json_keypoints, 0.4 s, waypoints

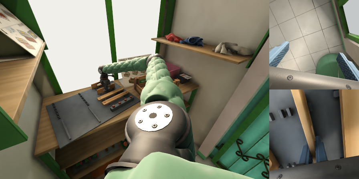R 637 -874 33, 0 0 -100, -86 50 0, 8. L 457 466 51, 6 17 -98, 25 -96 -15, 110. Base. Head -72 34. Camera 85 -86 660, 26 -79 -56, -95 -31 0
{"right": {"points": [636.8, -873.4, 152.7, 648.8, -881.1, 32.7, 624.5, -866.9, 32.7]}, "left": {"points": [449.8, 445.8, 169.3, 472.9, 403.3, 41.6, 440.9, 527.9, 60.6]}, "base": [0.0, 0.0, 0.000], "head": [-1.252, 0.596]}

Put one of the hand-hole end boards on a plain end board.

{"right": {"points": [626.3, -878.5, 259.3, 634.8, -884.3, 139.3, 617.8, -873.9, 139.2]}, "left": {"points": [449.8, 445.6, 169.3, 473.0, 403.1, 41.7, 441.0, 527.7, 60.7]}}
